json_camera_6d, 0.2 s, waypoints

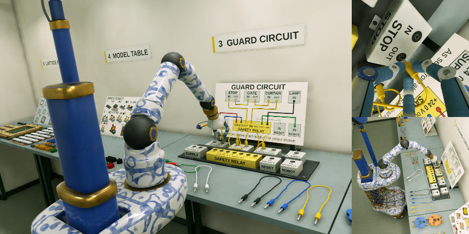R 243 98 1551, 37 68 64, 36 -74 57, 15, tips 0 -17 146, 14 4 146, -14 4 146. Base. Camera 1322, -12 -96 -24
{"arm": {"position": [0.243, 0.098, 1.551], "rotation": [-0.856, -0.018, 0.516, 0.361, -0.736, 0.573], "gripper": 0.015, "thumb": [0.000, -0.017, 0.146], "index": [0.014, 0.004, 0.146], "middle": [-0.014, 0.004, 0.146]}, "base": [0.000, 0.000, 0.000]}

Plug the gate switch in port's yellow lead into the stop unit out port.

{"arm": {"position": [0.243, 0.082, 1.550], "rotation": [-0.860, -0.019, 0.509, 0.444, -0.519, 0.730], "gripper": 0.014, "thumb": [0.000, -0.018, 0.146], "index": [0.013, 0.005, 0.146], "middle": [-0.014, 0.004, 0.145]}, "base": [0.000, 0.000, 0.000]}
